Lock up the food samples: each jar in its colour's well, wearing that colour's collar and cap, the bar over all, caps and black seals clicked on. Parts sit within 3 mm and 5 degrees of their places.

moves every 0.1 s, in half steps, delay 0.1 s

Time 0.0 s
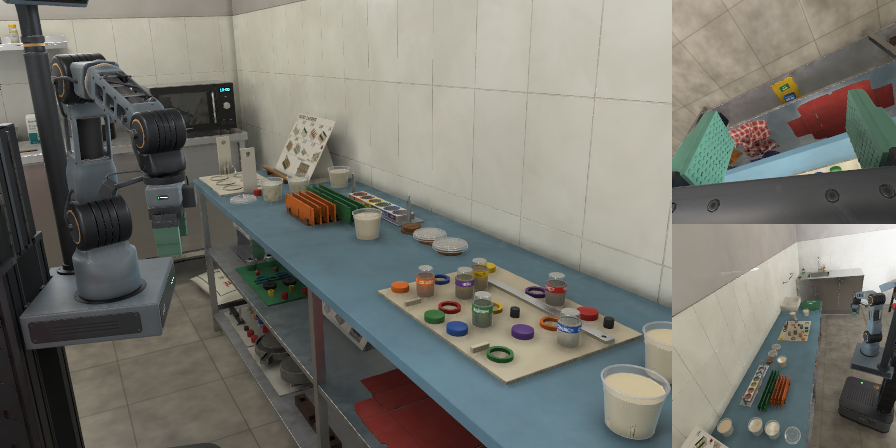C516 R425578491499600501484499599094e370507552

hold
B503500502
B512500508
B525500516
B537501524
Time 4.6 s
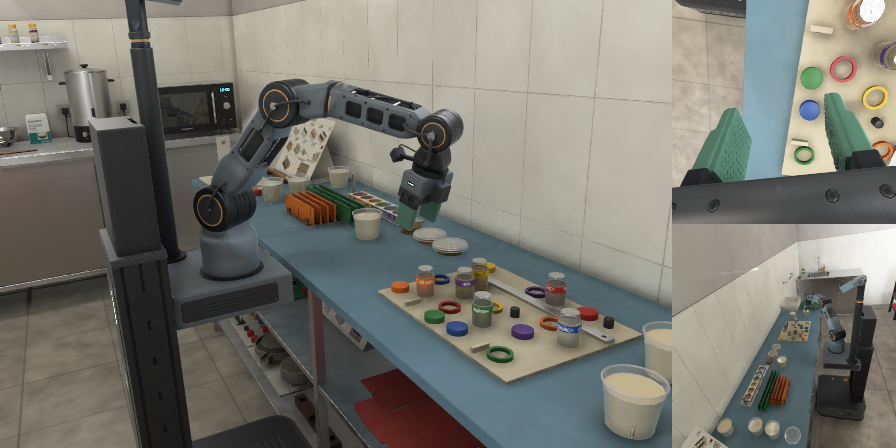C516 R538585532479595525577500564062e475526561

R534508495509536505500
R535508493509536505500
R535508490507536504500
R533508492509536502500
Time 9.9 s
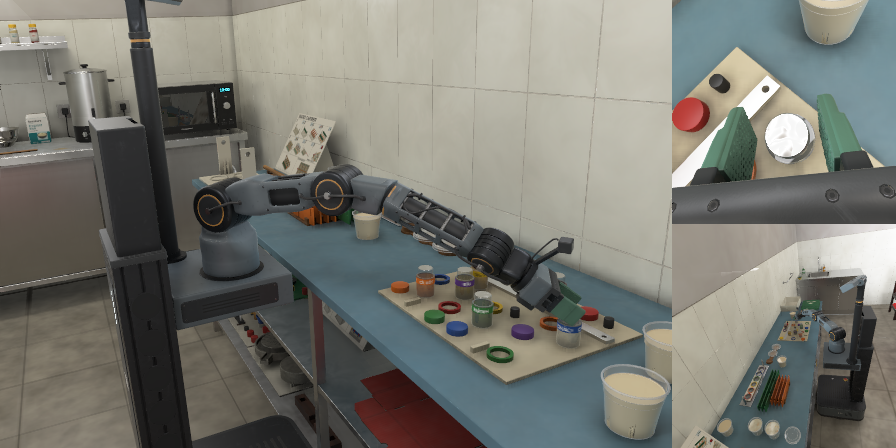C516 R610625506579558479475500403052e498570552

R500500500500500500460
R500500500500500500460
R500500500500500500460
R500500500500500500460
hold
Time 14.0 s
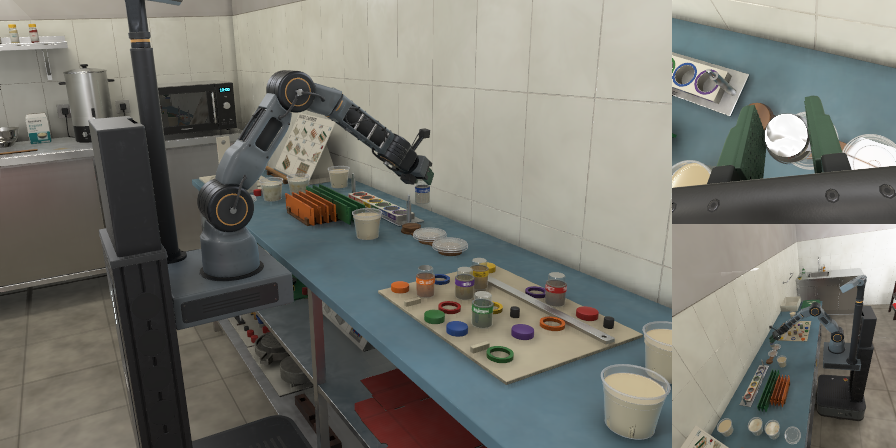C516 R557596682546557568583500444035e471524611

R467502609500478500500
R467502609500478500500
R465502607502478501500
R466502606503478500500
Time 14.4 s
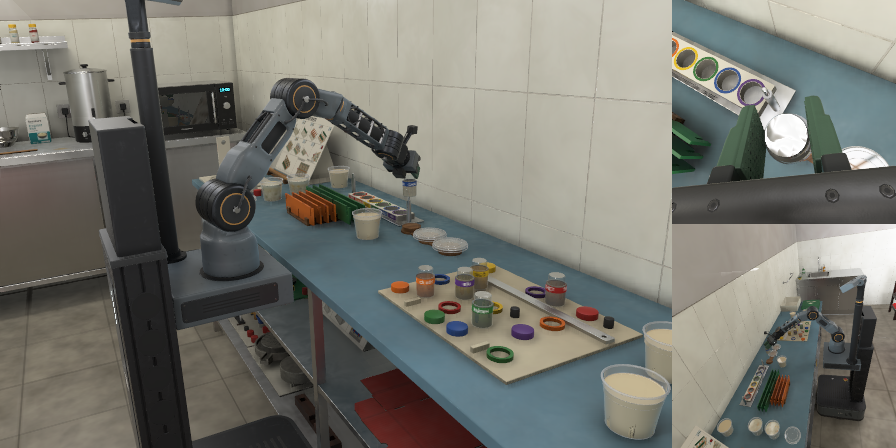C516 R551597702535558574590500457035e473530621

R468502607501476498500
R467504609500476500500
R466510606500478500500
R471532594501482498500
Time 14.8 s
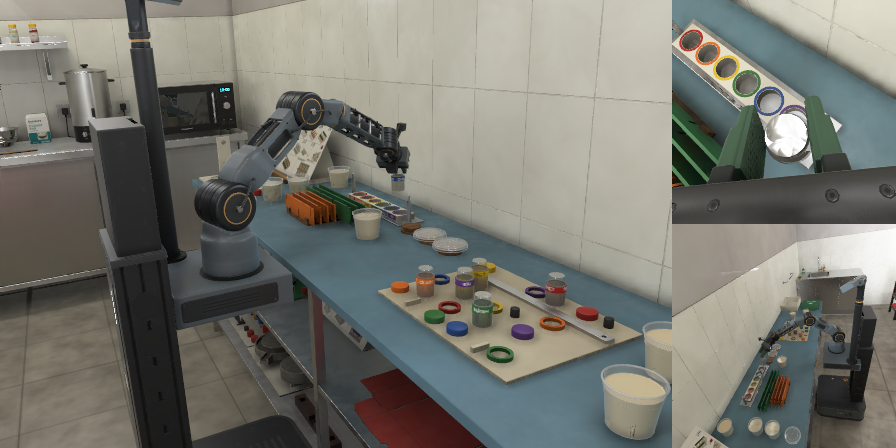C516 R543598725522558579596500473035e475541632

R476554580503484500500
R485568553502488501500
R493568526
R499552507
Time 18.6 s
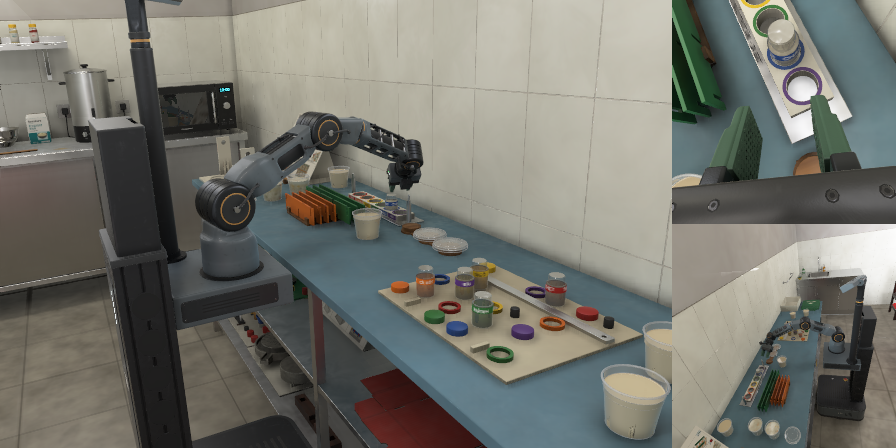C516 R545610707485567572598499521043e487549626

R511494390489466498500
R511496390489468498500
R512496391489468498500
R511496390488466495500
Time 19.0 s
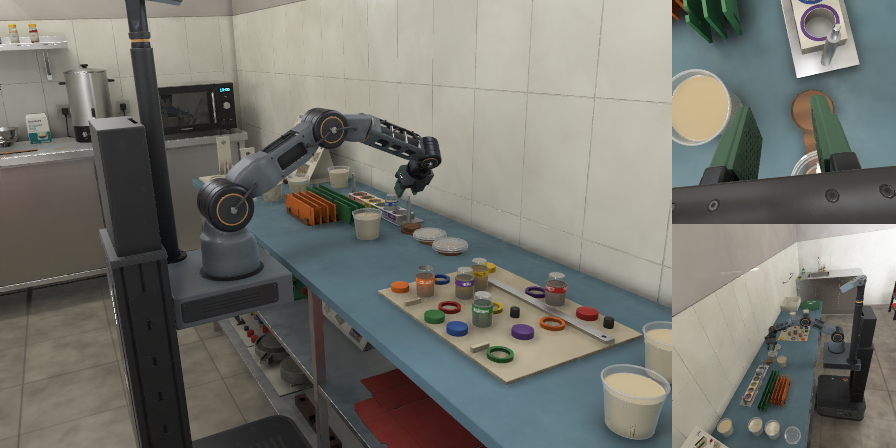C516 R548609684470573562590500544043e490546617

R511500390488466495500
R511500390490468494500
R513502390490468494500
R512502389490468494500
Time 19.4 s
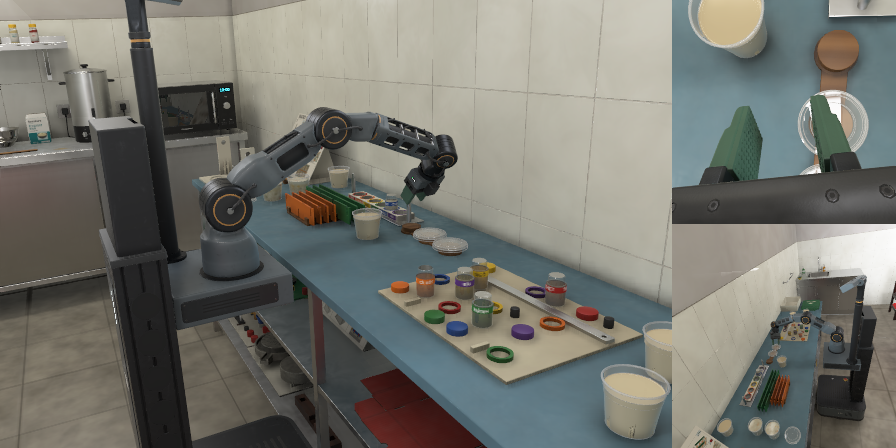C516 R550608661461578549577499564043e493545609

R512502389490468494500
R512502389492466493500
R512504389494466492500
R512506389492468491500
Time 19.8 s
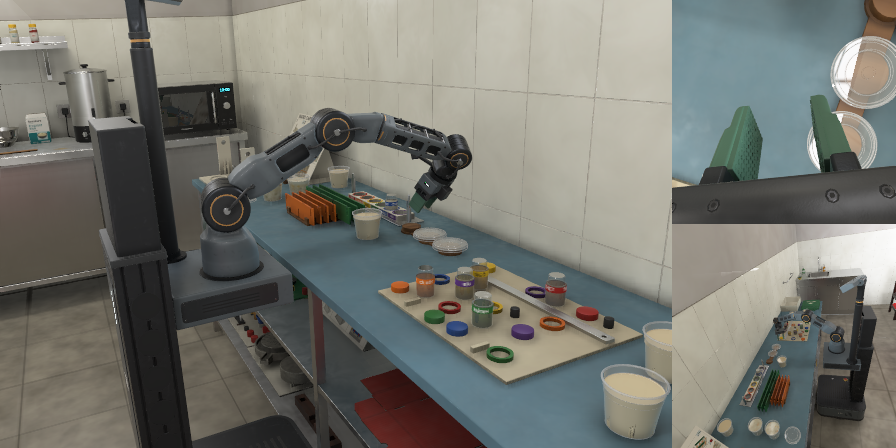C516 R553609637455582535560499580043e495545602

R511506390492468491500
R512508391492468491500
R513508400494470492500
R511506414495474493500
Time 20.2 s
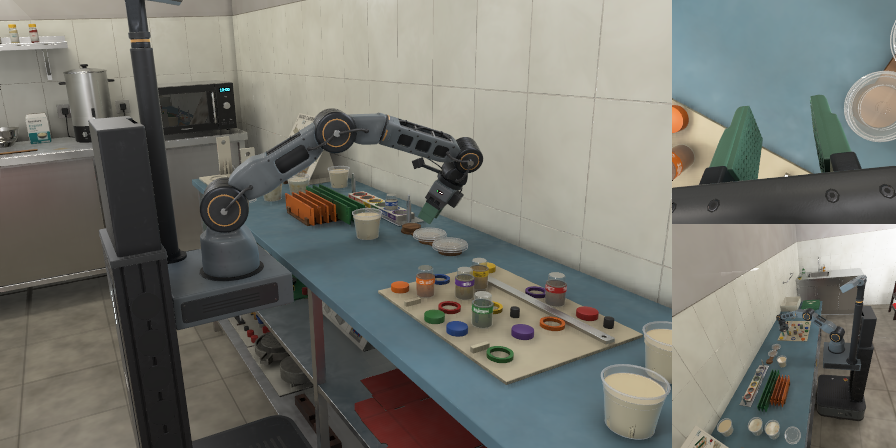C516 R555610615455587521541499591043e496545595

R508506436497482495500
R504504459497488497500
R503502479497492497500
R502502491
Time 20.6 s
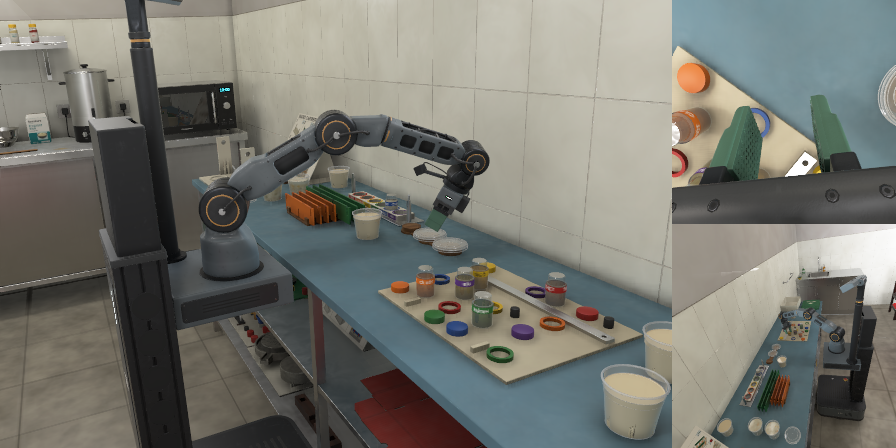C516 R556610605455588515531500595043e497545592

hold
hold
hold
B497500504
B489500515
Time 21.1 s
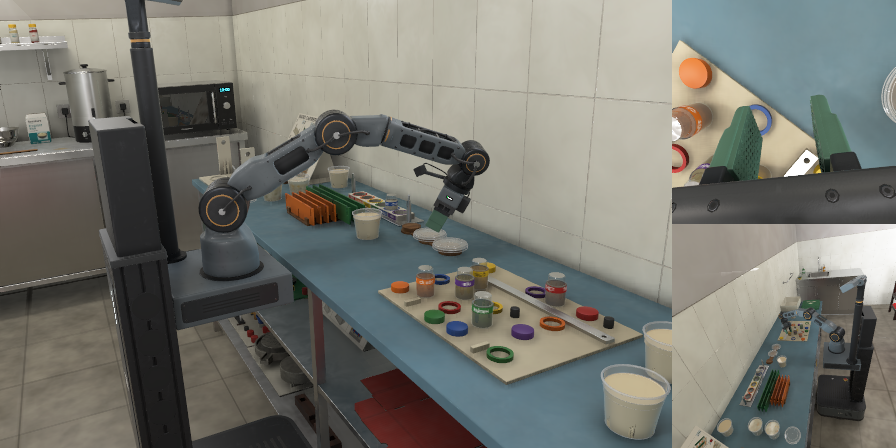C516 R556611605456588514531500595043e496545592

B476499531
R496496502 B464499547
B455498558
B449497566
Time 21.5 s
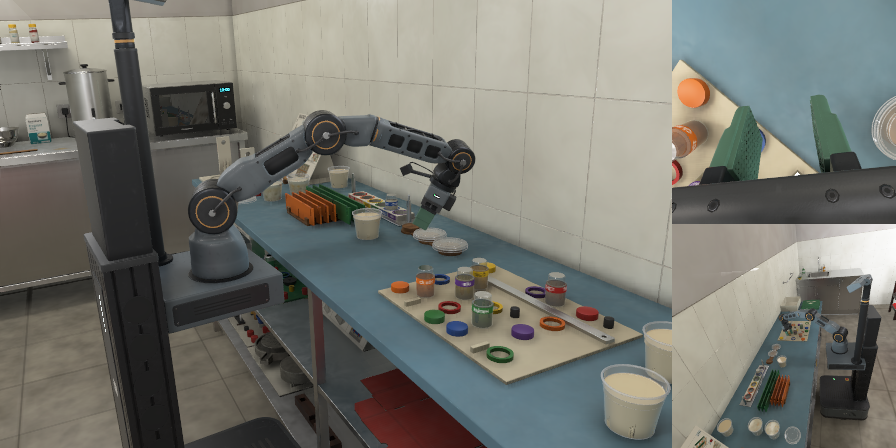C516 R540610616454588509519500598043e482545595

R499500502 B446496571
B447497569
B451497562
B457498553
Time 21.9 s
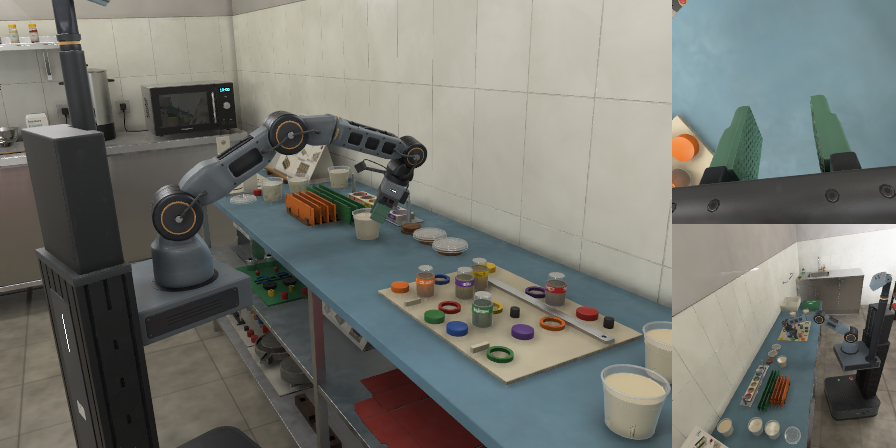C516 R511610629453588499498500600043e459545596

B467499542
R503500500 B479499526
R506502500 B491500510
R504502498 B492500492
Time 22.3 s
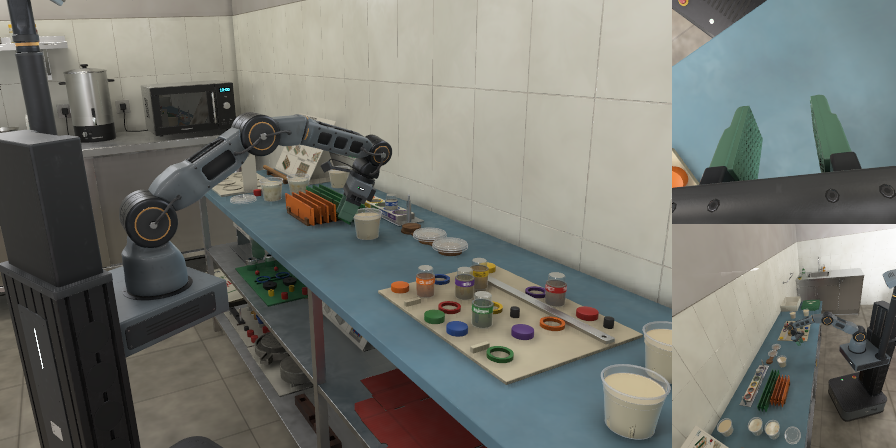C516 R498610632454589495489500599043e449545595

B483500475
R500498494 B470501459
B460502444
R501500496 B453503434
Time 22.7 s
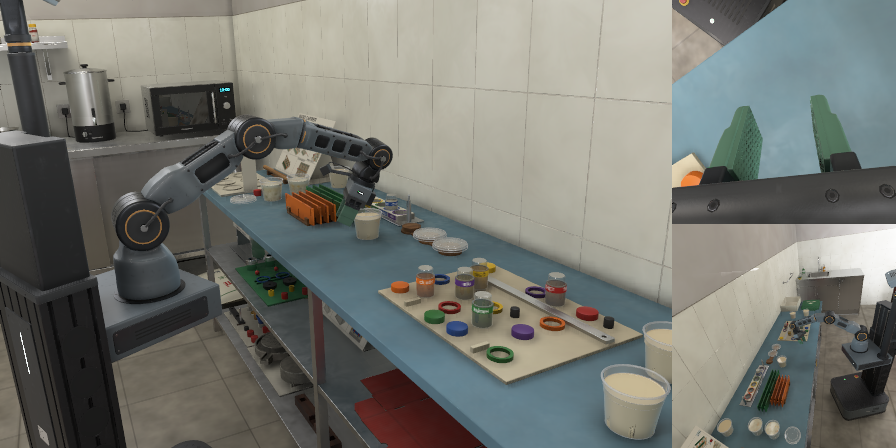C516 R499610614453588499498500600043e446545579

B449503430
B448503429
B449503431
B454503437
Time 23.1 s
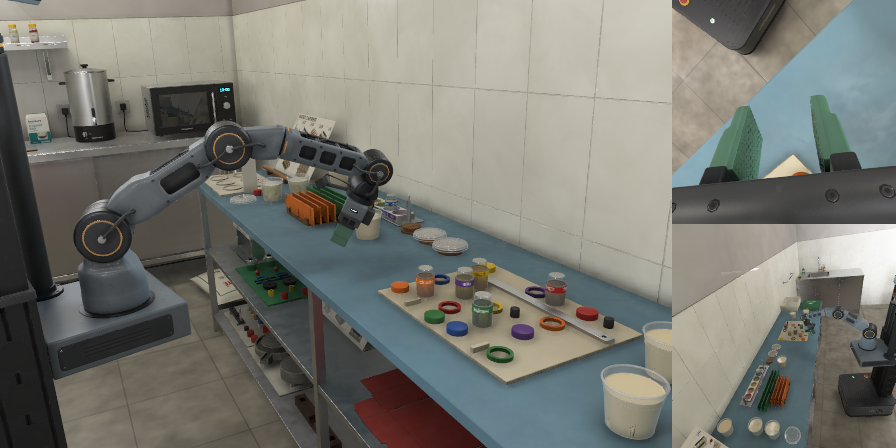C516 R494610573454588508518500598043e435545549

B462502448
B472501463
R502502504 B484501480
hold
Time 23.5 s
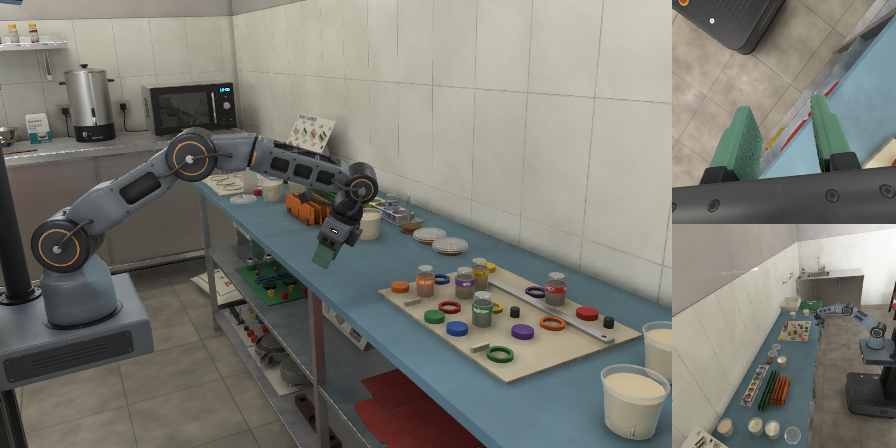C516 R486610546456588515532500595043e426545533

R502502504
hold
R499498502
hold
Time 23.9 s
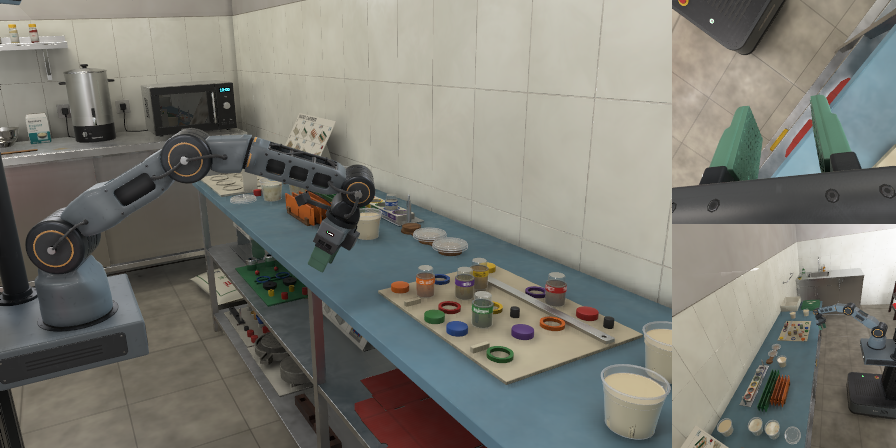C516 R485611546456588515532500595043e425545534

hold
hold
hold
B505500493
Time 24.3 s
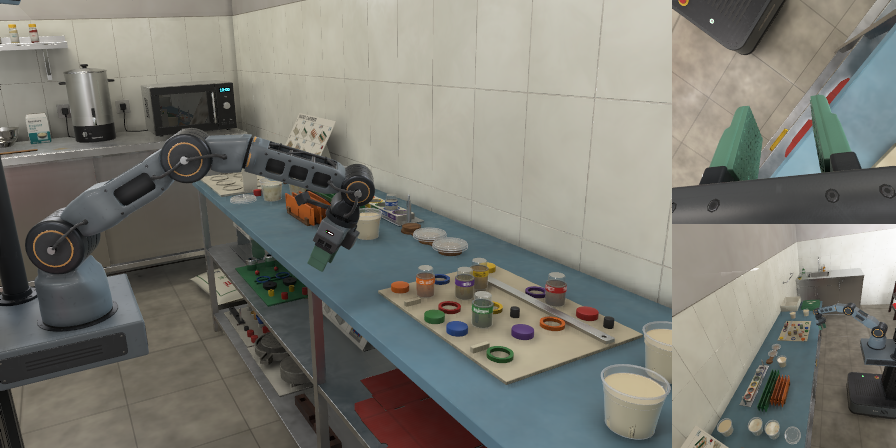C516 R486610546456588515532500595043e425545534

B515500479
R503502500 B526499461
R504502498 B535498446
B542497435
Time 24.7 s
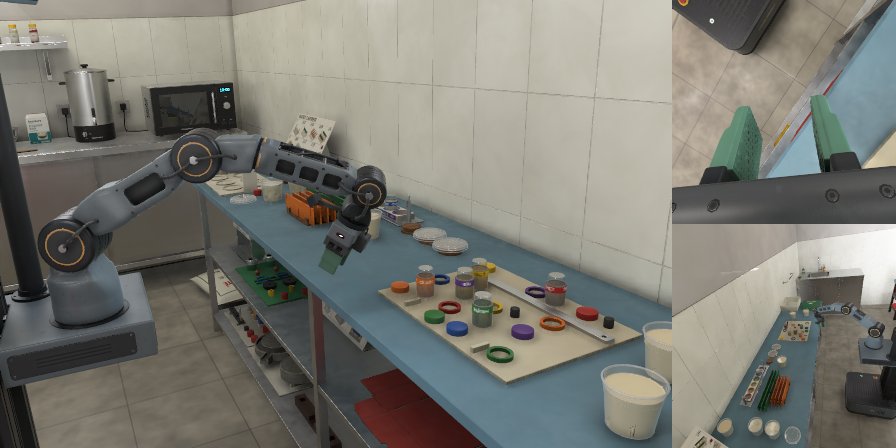C516 R496610537457588519541500591043e435545530

B548497430
R501502498 B550496428
B549496429
B546497434
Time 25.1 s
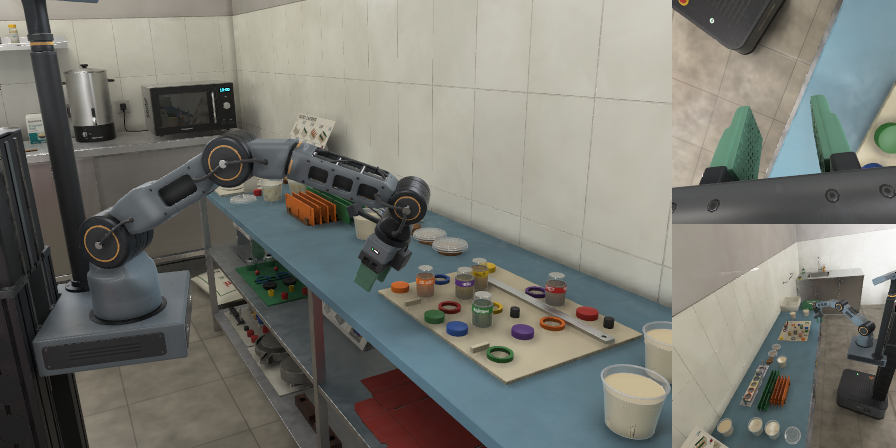C516 R515611512462588527559500581043e454545518

B540497445
B531498456
R497498500 B521499472
R497498503 B510499490
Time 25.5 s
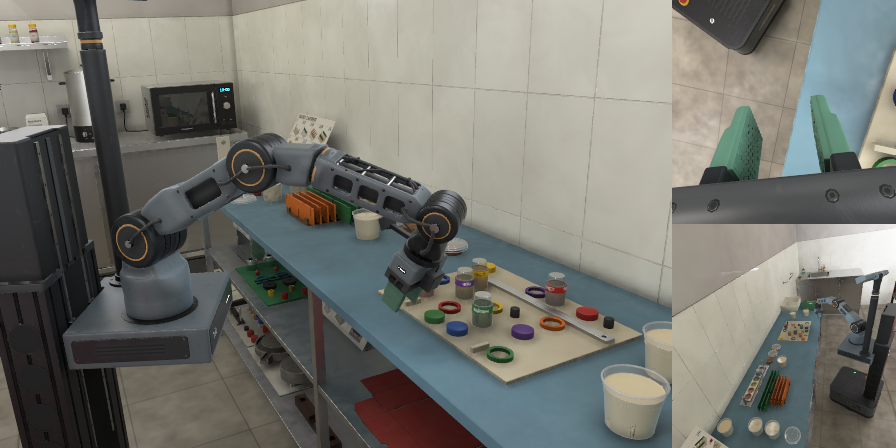C516 R525611493466588533569500572043e465545508

R500498506 B508499506
B515500522
R503502503 B527500538
B538501553
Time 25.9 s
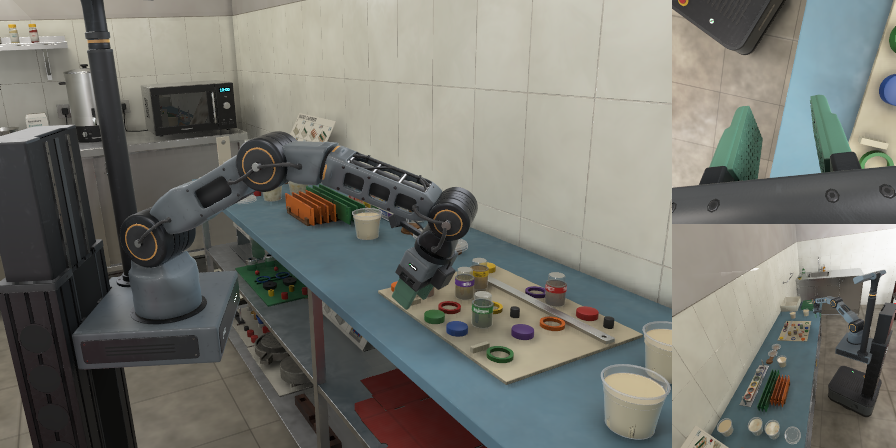C516 R533611501465588531566500575043e473545513

B546502564
R503500503 B552503572
B554503574
B553504573
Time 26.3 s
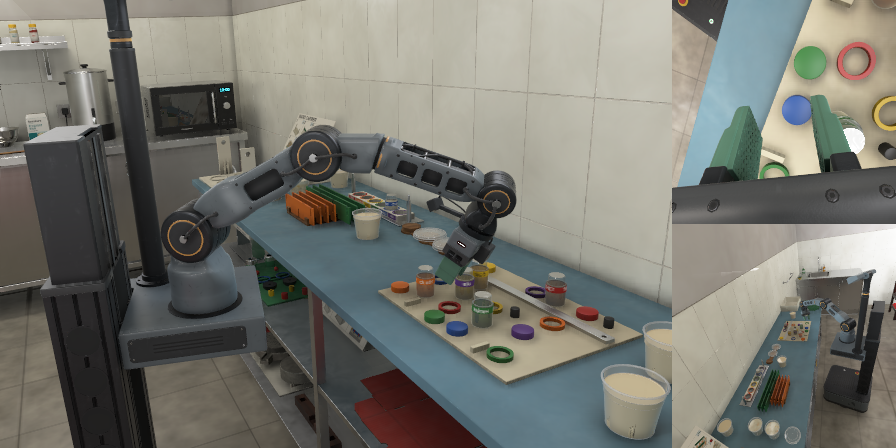C516 R558611532460588523550500587043e496545532

B549503568
B542503557
B533502543
R497498497 B522501528
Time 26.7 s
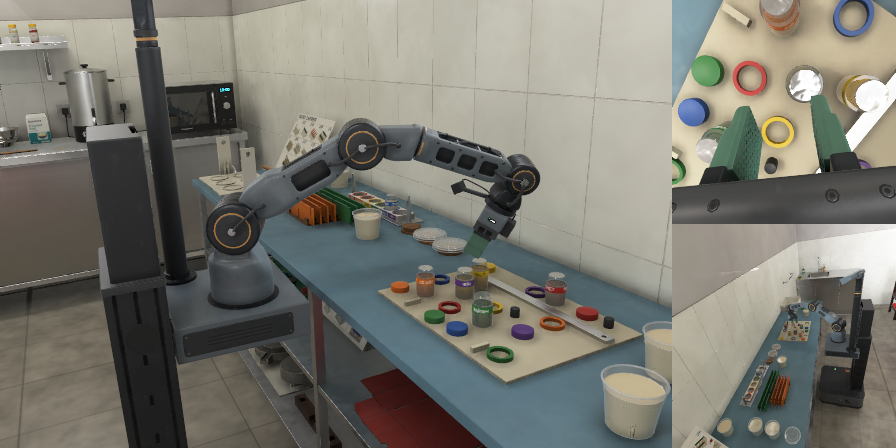C516 R574611566456588515533500594043e513545552

B510501511
R500498494
R498498496
hold
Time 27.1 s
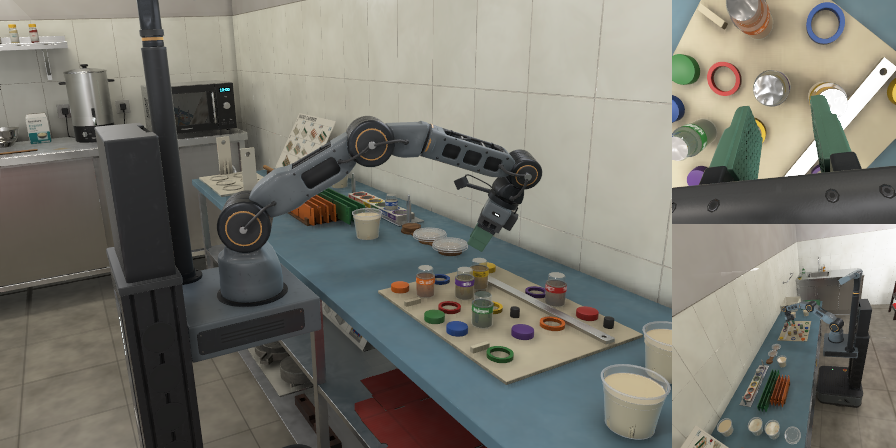C516 R575610567456588515532500595043e515545555

hold
hold
R501504490500502500533 B500500500
R501510480500504500500
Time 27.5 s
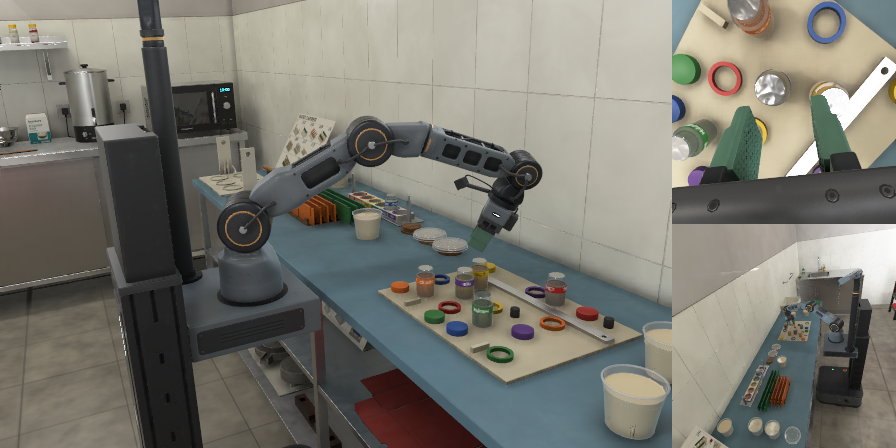C516 R575611566456588515533500594043e515545554

R502518462500508500500
R502528446500510500500
R503538436500512500500
R504544437500512500500
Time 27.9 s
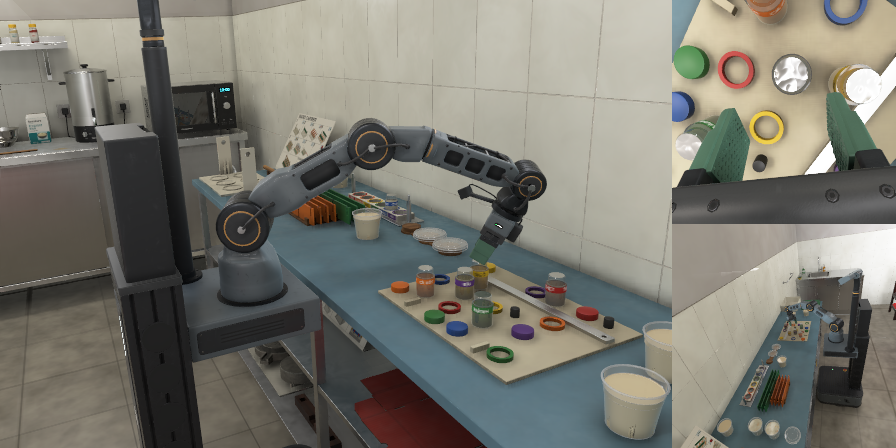C516 R575616556457588518539500592074e516547549

R505544451500510500500
R502542467500506500500
R502530483500504500500
R501520493
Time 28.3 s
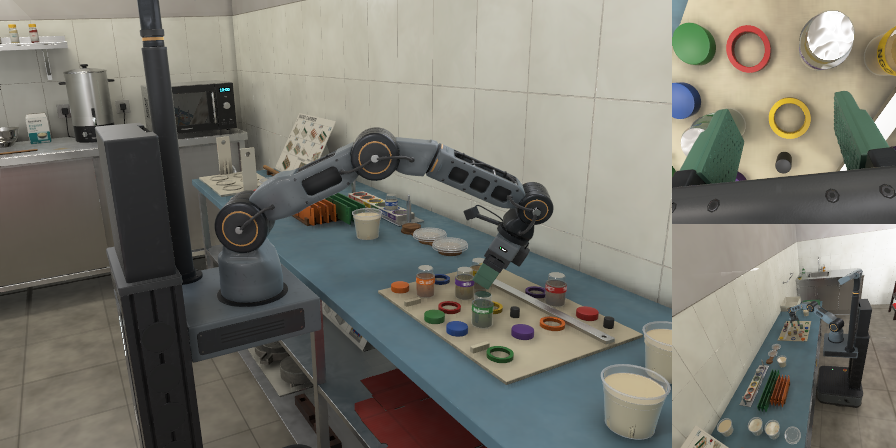C516 R576625548458588521544500590076e518551544

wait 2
R500500500
hold
R500502500500500500490
R499510502
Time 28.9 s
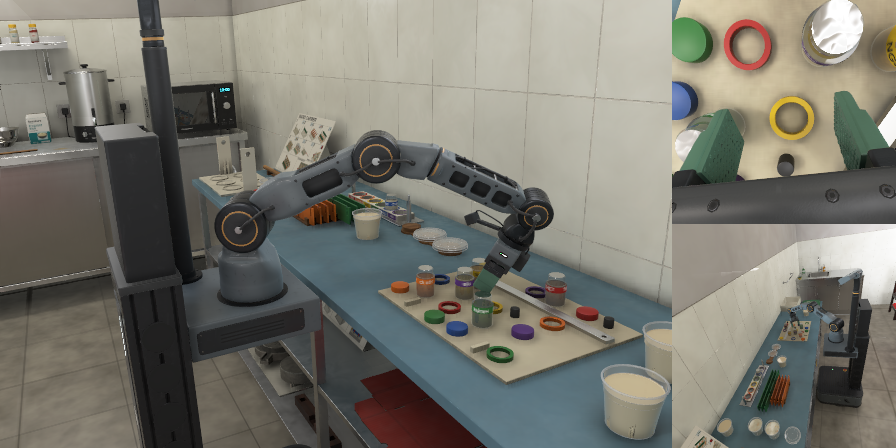C516 R576626548458588521545500590076e518552544

R499520502
R502532501
R503540500
R502542501
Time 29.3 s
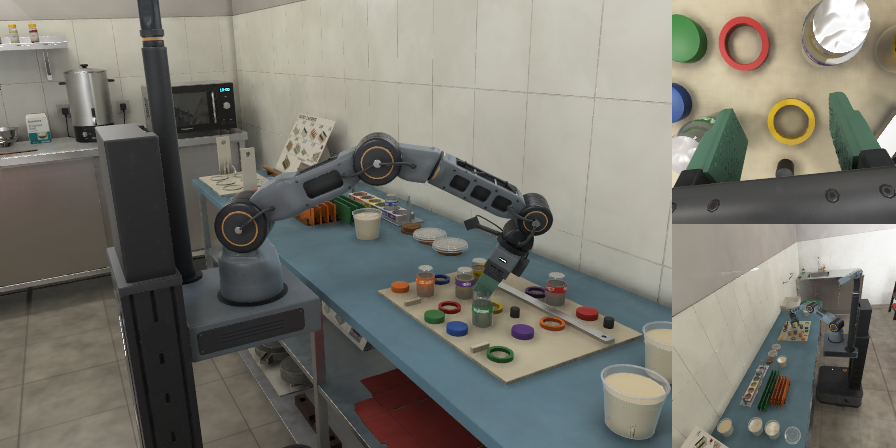C516 R576632548458588521545500590066e519555544

R500540500
R500530500
R500522500
hold
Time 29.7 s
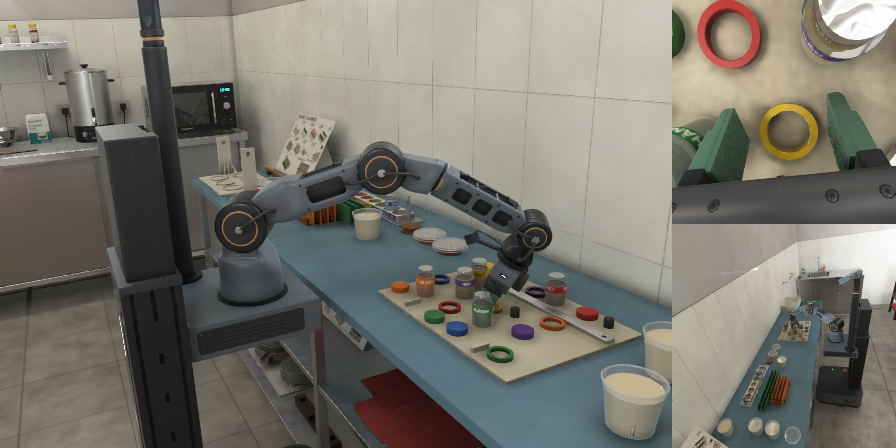C516 R576639548458588521545500590066e521558544

hold
R500500500500500500460
R500500500500500500460
R500500500500500500460
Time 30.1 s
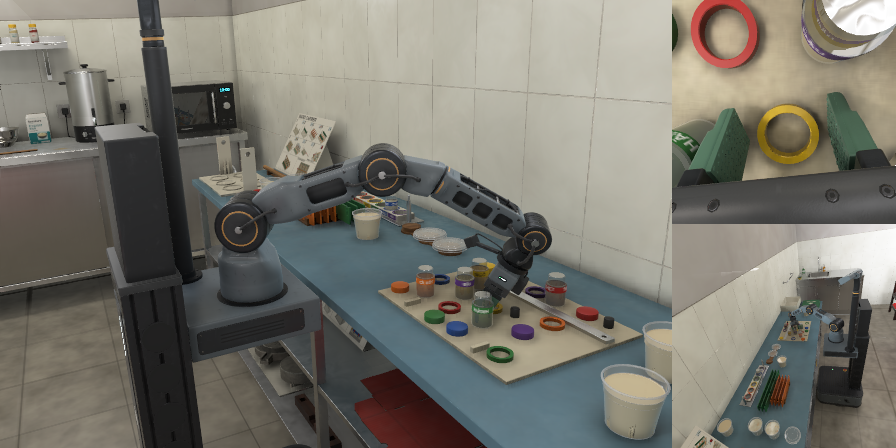C516 R576640548458588521545500590063e521559544

hold
R500500500500500500460
R500500500500500500460
R500498500500500500490
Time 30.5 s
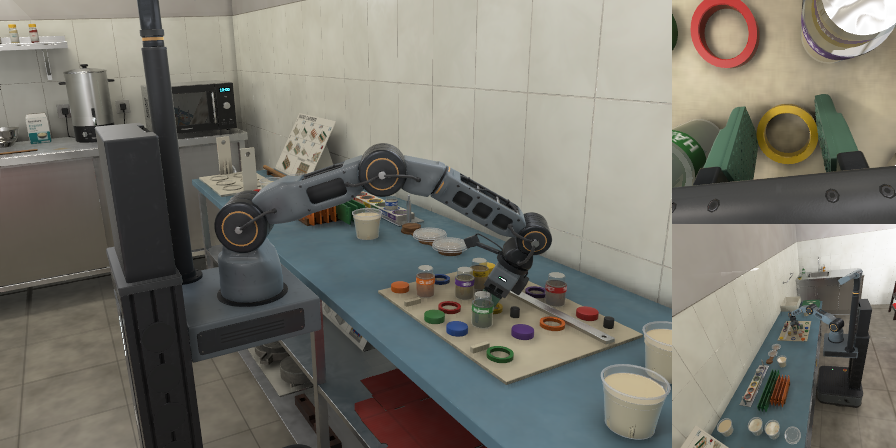C516 R576640548458588521545500590049e521559544

R500490500500500500490
R500476503500500500490
R504456517
R508442533
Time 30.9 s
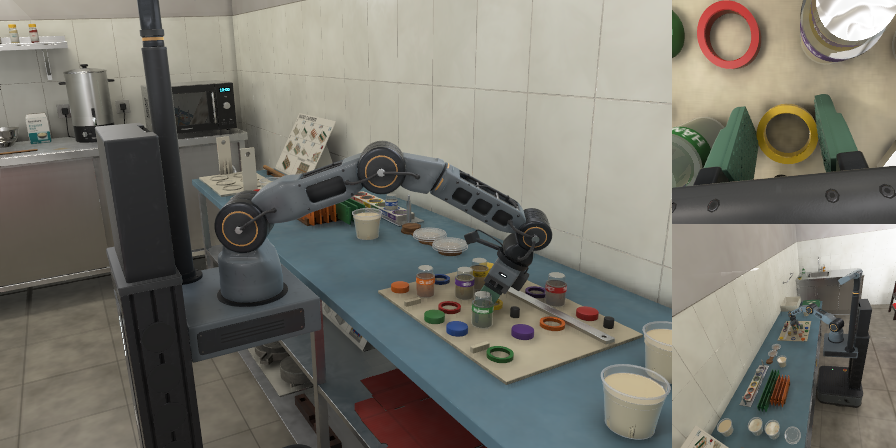C516 R577635550458588521545500590049e520556545

R512436553500502500500
R516438567
R518450577500502500500
R518462580500502500500
